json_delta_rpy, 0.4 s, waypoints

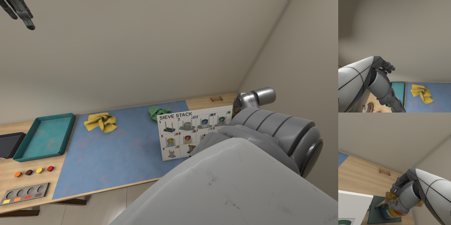R 188 -710 184, 0 1 -100, 56 -83 -1, 20, tips 16 32 134, 25 69 135, 6 69 135, -12 65 132. L 691 -61 670, 0 0 -100, -100 0 0, 104, tips 9 10 133, 25 -112 135, 6 -113 135, -11 -113 131. Base. Head -43 52. Camera 107 -55 783, 45 -43 -78, -69 -73 0

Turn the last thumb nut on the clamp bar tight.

{"right": {"position": {"x": 2.0, "y": 0.0, "z": 0.5}, "rotation": {"roll": -1.0, "pitch": 0.1, "yaw": -34.5}, "thumb": {"thumb_x": -0.1, "thumb_y": 0.7, "thumb_z": 0.0}, "index": {"index_x": 0.0, "index_y": 0.9, "index_z": -0.1}, "middle": {"middle_x": 0.0, "middle_y": 1.0, "middle_z": 0.0}, "ring": {"ring_x": 0.0, "ring_y": 1.0, "ring_z": 0.0}}, "left": {"position": {"x": 0.5, "y": -0.7, "z": -0.3}}}
